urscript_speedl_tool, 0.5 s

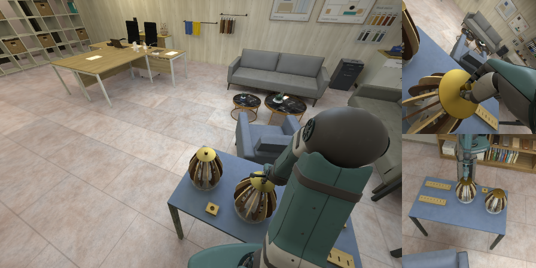R 318 697 436, 0 100 1, 40 -1 92, 6, tips 15 32 124, 15 63 125, 7 45 63. Base. Camera 1820, 0 66 75, 100 0 0

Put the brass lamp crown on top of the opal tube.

speedl(in_tool([0.001, -0.003, 0.009, 0.02, 0.01, 0.00]), a=5)
rq_move(255)
set_thumb([0.000, 0.000, 0.000])
set_index([0.000, 0.000, 0.000])
set_middle([0.000, 0.000, 0.000])
set_base([0.000, 0.000, 0.000])
